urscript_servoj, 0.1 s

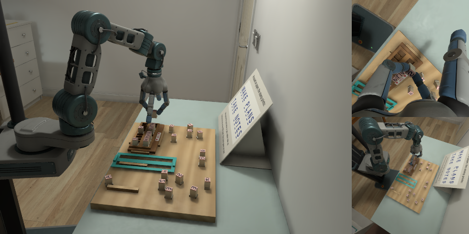R joints 18 -57 11 108 0 61 52, 494 167 111, 0 0 -100, 97 -24 0, 16, tips 0 -17 157, 119 0 142, 0 18 157, -118 0 143. Torso joints 541. Base. Camera 427 -978 635, 13 89 -43, 99 -12 3
servoj([0.3194, -0.9935, 0.1975, 1.8894, 0.0064, 1.0560, 0.9141])
rq_move(229)
set_thumb([0.000, -0.017, 0.157])
set_index([0.119, 0.000, 0.142])
set_middle([0.000, 0.018, 0.157])
set_ring([-0.118, 0.000, 0.143])
set_torso([0.541])
set_base([0.000, 0.000, 0.0000])

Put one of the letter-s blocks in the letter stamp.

servoj([0.3208, -0.9924, 0.2061, 1.8938, 0.0062, 1.0432, 0.9118])
rq_move(234)
set_thumb([0.000, -0.016, 0.157])
set_index([0.120, 0.000, 0.142])
set_middle([0.000, 0.017, 0.156])
